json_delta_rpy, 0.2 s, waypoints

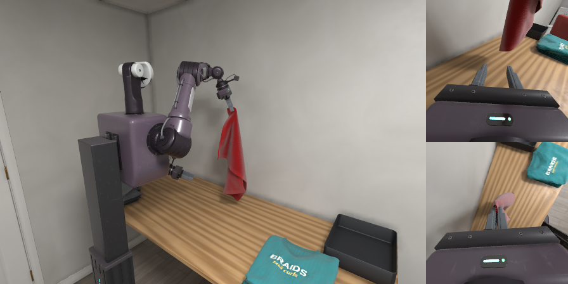R 575 -108 662, 28 -27 -92, -87 -47 -13, 3. L 481 135 221, 60 -72 -34, -77 -64 0, 44. Base. Camera -413 -844 779, 73 64 -24, 66 -75 0

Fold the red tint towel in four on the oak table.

{"right": {"position": {"x": -0.1, "y": 0.0, "z": 0.1}, "rotation": {"roll": 0.0, "pitch": 0.0, "yaw": -0.2}, "grip": 0.00}, "left": {"position": {"x": -0.2, "y": -0.2, "z": 0.1}}, "base": {"forward": 0.0, "left": -0.1, "turn_left": 0.0}}
